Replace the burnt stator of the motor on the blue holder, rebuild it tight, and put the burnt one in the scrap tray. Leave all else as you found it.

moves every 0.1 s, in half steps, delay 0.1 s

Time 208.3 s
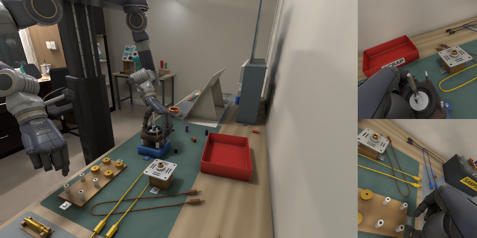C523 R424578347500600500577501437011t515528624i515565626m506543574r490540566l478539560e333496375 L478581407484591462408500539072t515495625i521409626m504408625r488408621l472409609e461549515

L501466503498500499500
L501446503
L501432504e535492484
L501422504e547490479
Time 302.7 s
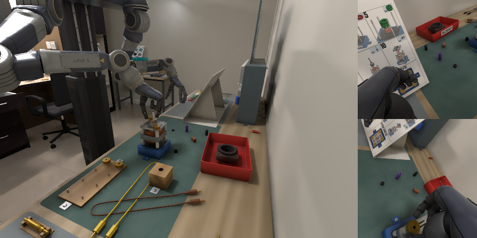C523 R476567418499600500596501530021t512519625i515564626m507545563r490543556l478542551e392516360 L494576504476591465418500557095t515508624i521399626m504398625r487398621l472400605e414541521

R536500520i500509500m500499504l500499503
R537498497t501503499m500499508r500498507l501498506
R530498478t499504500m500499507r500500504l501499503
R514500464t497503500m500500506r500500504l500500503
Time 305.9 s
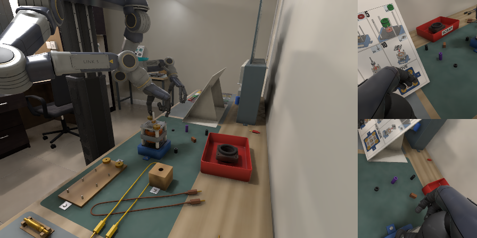C523 R482567419499600502596500529024t532519624i515574625m507543574r490540566l479539559e395517362 L495576505476590465418501557095t515508624i521399626m504398625r487398621l472400605e414541521

R472502497t477496500
R484502512t476492500
R500504519t476490499
R520502517t479491499
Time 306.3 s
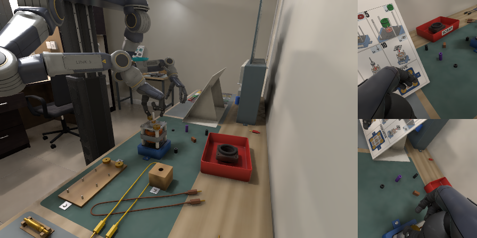C523 R477567420500600501596500529019t520525623i515574625m507543574r490540566l479539559e391519362 L495576505476590465418500557095t515508624i521399626m504398625r487398621l472400605e414541521

R532502506t485494499e537496503
R535502488t488498499
R533502469t490504498
R519502454t489507498
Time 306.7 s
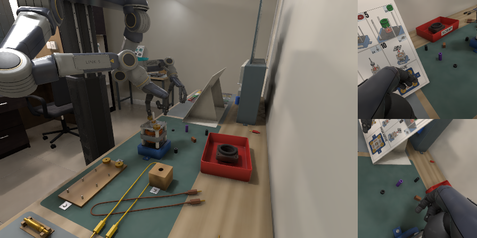C523 R482567424499600501596501529034t512510624i515574625m507543574r490540566l479539559e398519364 L494576505476590465418501557095t515508624i521399626m504398625r487398621l472400605e414541521

R503502444t485511498
R488504448t480513498
R476504457t476510498
R471506472t473506497
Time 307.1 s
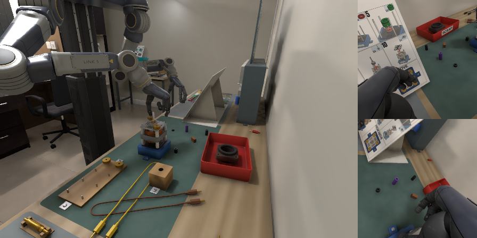C523 R482567420499600502596500528028t527516624i515574625m507543574r490540566l479539559e395518362 L494576505476590464418501557095t515508624i521399626m504398625r487398621l472400605e414541521

R475506488t470501497
R488506505t470497497
R505508512t473495497
R523508514e532504504
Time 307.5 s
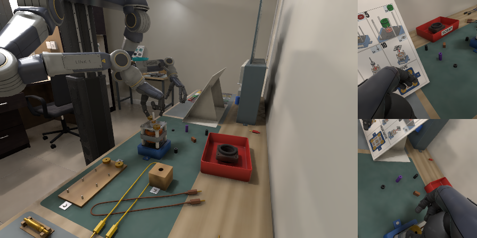C523 R477567421499600501596500529026t507518623i515574625m507543574r490540566l479539559e392520363 L494576505476591465418501557095t515508624i521399626m504398625r487398621l472400605e414541521

R532506510t492504498
R513504511t498511499
R487504508t504516501
R468506490t510514502
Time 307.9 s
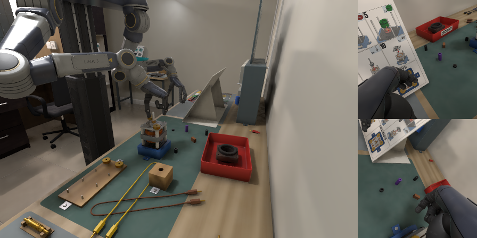C523 R480567423499600500596501529034t492510620i515574625m507543574r490540566l479539559e397520364 L494576504476591465418500557095t515508624i521399626m504398625r487398621l472400605e414541521

R464504469t515512503
R473504468t517507503
R485506474t515499503
R492506487t514492503
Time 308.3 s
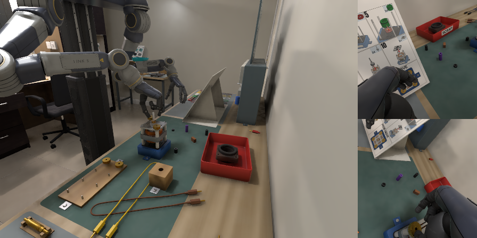C523 R475566419500600500596500530013t503531621i515574625m507543574r490540566l479539559e389519362 L495576505476590465418500557095t515508624i521399626m504398625r487398621l472400605e414541521

Rt514487504
Rt512484504
Rt510483503
Rt500493500
